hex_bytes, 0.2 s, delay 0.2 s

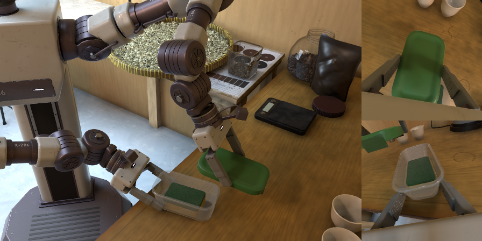R -30 719 641, 85 41 -34, -37 0 -93, 76. L 131 628 648, 47 85 -22, -42 0 -91, 97. Camera 738, 0 60 80, 100 -1 0

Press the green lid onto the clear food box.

8007FF8008008008005D96A892B7618277E17E02D4
